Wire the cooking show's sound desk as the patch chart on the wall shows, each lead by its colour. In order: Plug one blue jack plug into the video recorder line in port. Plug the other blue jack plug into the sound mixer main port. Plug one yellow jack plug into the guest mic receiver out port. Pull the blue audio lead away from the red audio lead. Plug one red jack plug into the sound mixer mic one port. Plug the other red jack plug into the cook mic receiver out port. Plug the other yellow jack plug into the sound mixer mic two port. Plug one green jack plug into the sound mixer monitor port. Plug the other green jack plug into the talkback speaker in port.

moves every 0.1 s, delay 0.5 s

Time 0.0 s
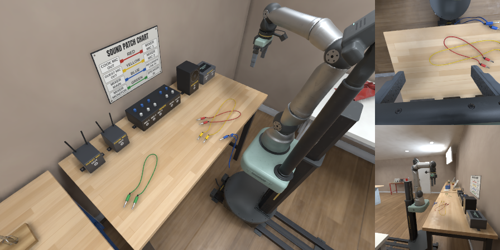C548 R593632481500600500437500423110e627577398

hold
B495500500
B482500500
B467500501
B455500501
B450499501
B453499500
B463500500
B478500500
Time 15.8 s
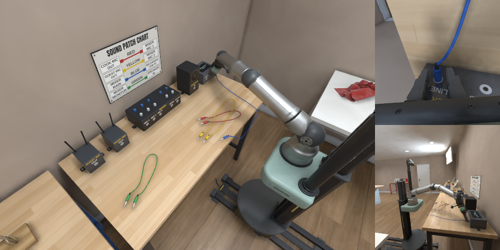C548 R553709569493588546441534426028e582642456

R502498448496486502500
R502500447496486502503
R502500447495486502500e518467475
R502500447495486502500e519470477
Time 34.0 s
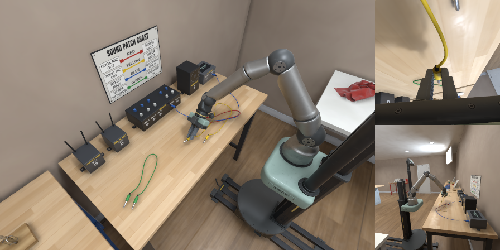C548 R501704405456573448563483424012e591598420

R474495470492516498500
R473494469492516497500
R473493469492516497500
R473494469492516497500
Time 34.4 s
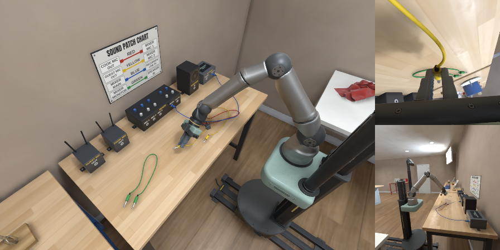C548 R491702392449570450545472415012e587599416

R473494470492516498500
R472493470493515498500
R473492470493515497500
R473492469492516497500
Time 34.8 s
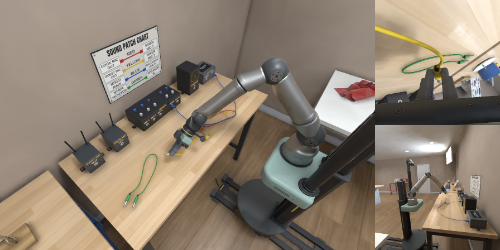C548 R479700378440567456521460411012e583601410

R473493471492516498500
R474494473493515498500
R480494477494511498500
R487494483496508499500
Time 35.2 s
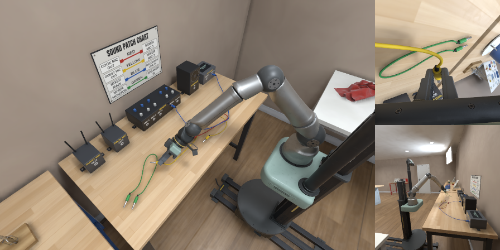C548 R467697365433565463498449414012e578604402

R493496493
hold
hold
hold
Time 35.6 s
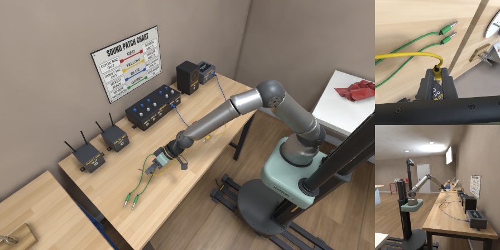C548 R455695350429564472475439424012e573609379

hold
hold
B505500500
B517500500
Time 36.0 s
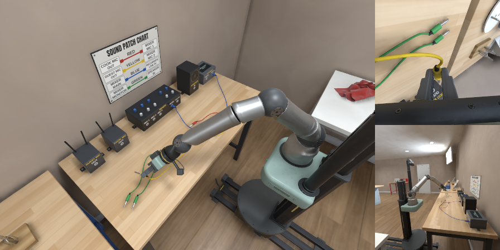C548 R453694349428564474473438426012e573610375

B532500500
B545501500
R499501501 B553501501
B555500501
B551500500
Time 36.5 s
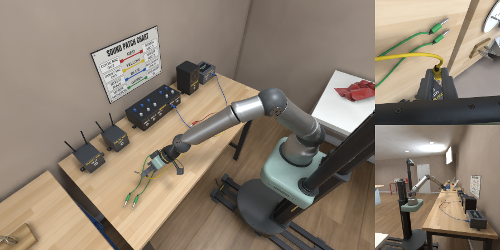C548 R451693350428564474473438426012e571610377

B543500500
B531500500
R501499499500501500500 B516500500
hold
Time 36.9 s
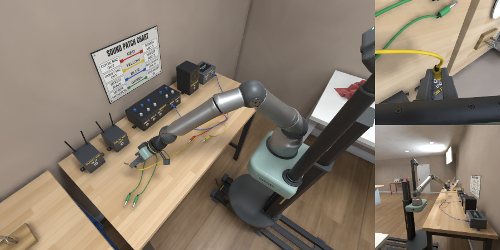C548 R434694364428564474473438426012e553610391

hold
hold
hold
hold
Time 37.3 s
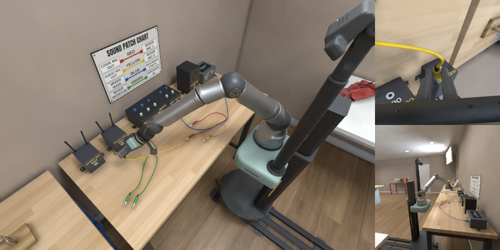C548 R422694374428564474472438426012e542610400

hold
R495503493498503501500
R490506486497506502500
R484509479495510503500
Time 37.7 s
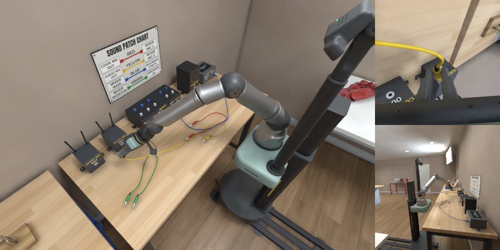C548 R423694373428564474472438426012e543610399

R480510473494512504500
R477514473494513505500e480528501
R476516477494513504500e478533502
R473518492495510503500e481535497
R475522500497507502500
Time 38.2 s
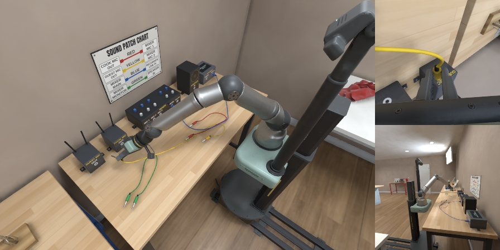C548 R419696367424561477467434432012e539614397

R480518507498504502500
R487513508499502501500
R493506505
hold
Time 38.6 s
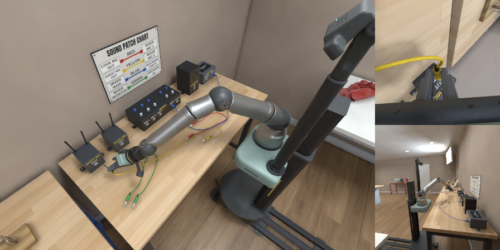C548 R409704359418556487459427445012e531628395

hold
hold
hold
hold
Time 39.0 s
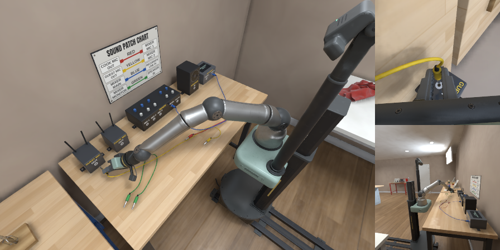C548 R402710361417554490458426448012e527637394

R501500500
R501500499
hold
hold
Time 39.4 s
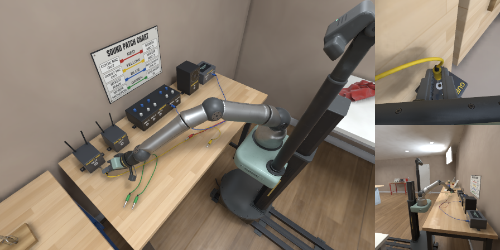C548 R402710361417554490458426448012e527637394

hold
R495500504
R490501507
R489501508
R490500507
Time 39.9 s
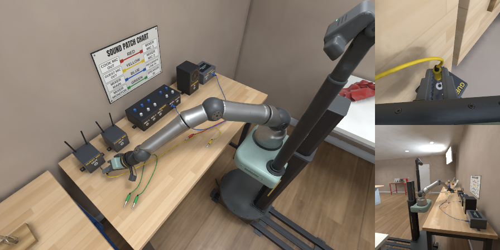C548 R402710361417554490458426448012e527637394

R491500506
R492501506
R492500506
R491499508
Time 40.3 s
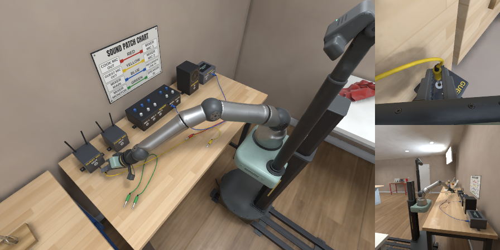C548 R399710363417554490458426448012e525640397

R489500509
R489500510
R488500510
R488499511
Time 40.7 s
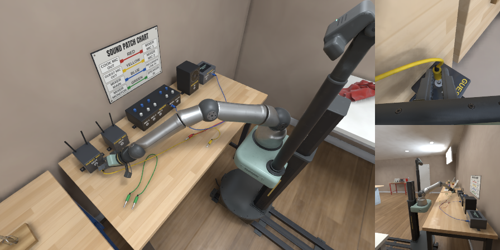C548 R395710366417554490458426448012e523644400

R488499511
hold
hold
hold
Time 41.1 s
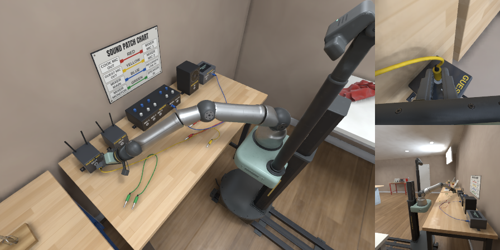C548 R393710368417555489458426448012e521649404

hold
R499499502
R501499500
R502499500
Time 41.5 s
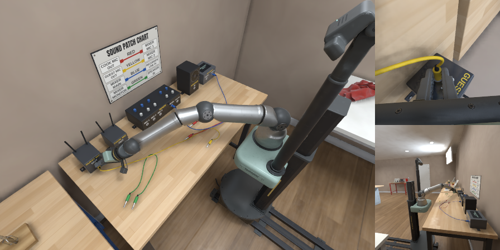C548 R391710369417555488458426448012e520652406

hold
hold
R502499500501501500516
hold
R501499499
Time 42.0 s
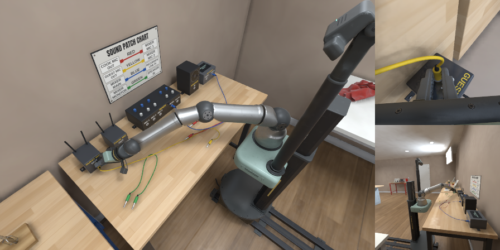C548 R391710369417554489458425448012e521651405

hold
R501499500
R509493500
R519488502
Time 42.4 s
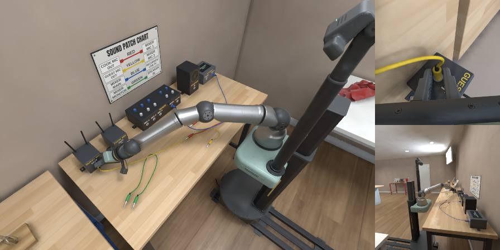C548 R391710370416554490458426448028e521650404

R528484505500499499500e518452490
R535485509501498497500
R541488517503497494500
R545494523504495491497
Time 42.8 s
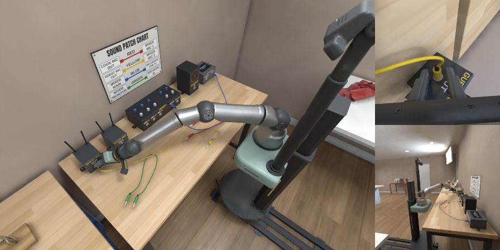C548 R392710369416554490458426448028e522646404

R548498526505493489500
R550499525506492488500
R550498525506492487500
R550498525505492487500
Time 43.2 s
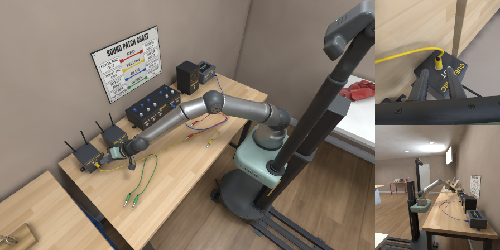C548 R405703372418556489458428446028e531625402

R549499526505491488500
R549499526505491488497
R549501526505492487500
R548502527505492487500e524492533
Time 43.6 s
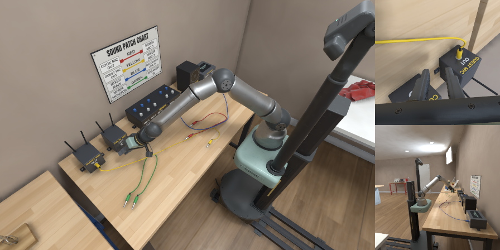C548 R426701384429569487453440436025e540612423

R548503527505491488500
R548504528505491488500
R548505529505492488500
R548507529505492487500
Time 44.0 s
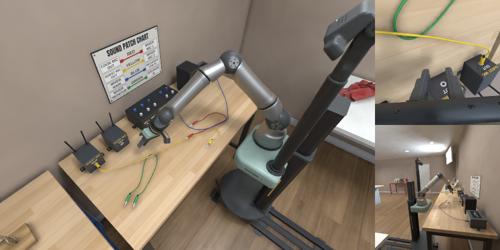C548 R447701397444582486452454426022e550606443

R547508529505492487500e521496518
R547509529505492488500e521495515
R547509529506492488500e521497515
R547510530506492488500e520498513
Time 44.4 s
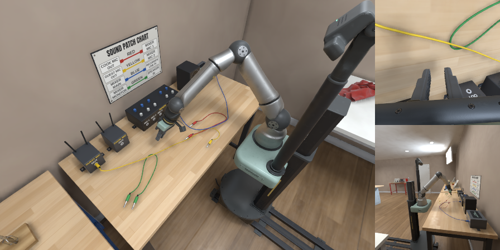C548 R468702409461591487454469417022e561603455

R546510529505491488500e519497511
R544510528504492488500e516498510
R533516521503494491500
R519521513502496494500
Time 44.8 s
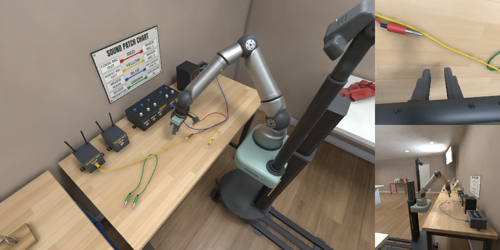C548 R489706423479598492460484410022e571600462

R508521506
R503517501
R500509499
R500503500
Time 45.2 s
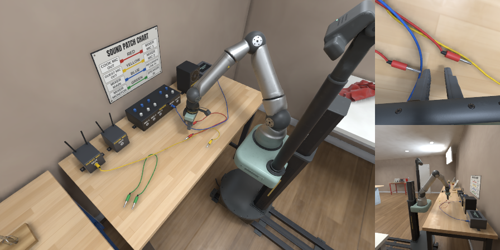C548 R509711436496600499469497405022e578600467

hold
hold
R499500500501500500478
hold
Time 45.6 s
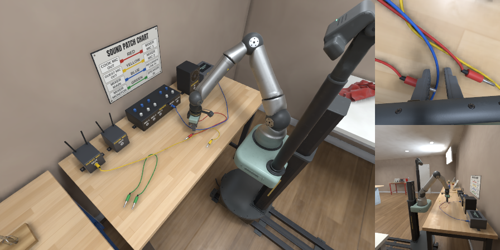C548 R512719438500600500472500404022e575603468

R500500500500500500500
hold
hold
hold
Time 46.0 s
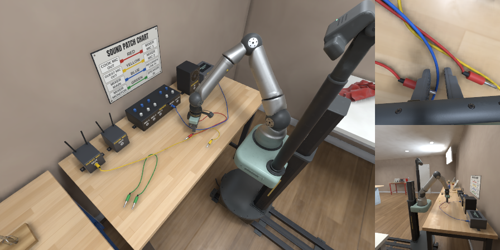C548 R512720438500600500471500404022e574603469

R495495496
R491489493
R494482496
R501477503
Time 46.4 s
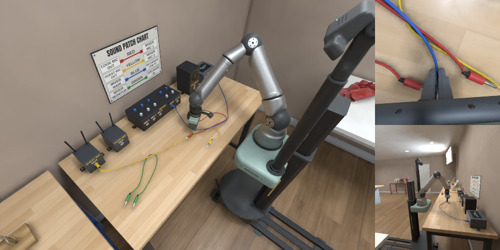C548 R512720438500600500471500404003e574603468

R509479513499499500500
R515486521500497500500
R519494526500496500500
R521499528500496500500e525496506
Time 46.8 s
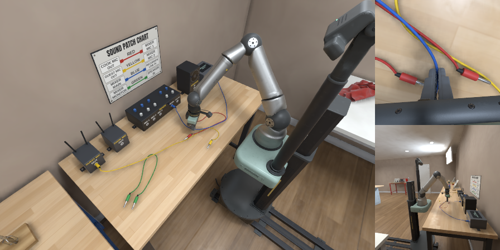C548 R510715436500600500472500404003e575602467

R521501529500496500500e525497506
R521502529500496500500e524499507
R521503530500496500500
R519505528500497499500
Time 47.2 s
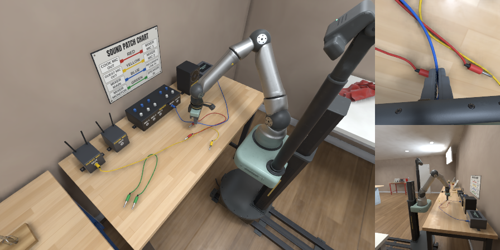C548 R514709443500600500474500403003e583599468

R515512524500498499500
R509518520501498500500
R504519514
R501516508
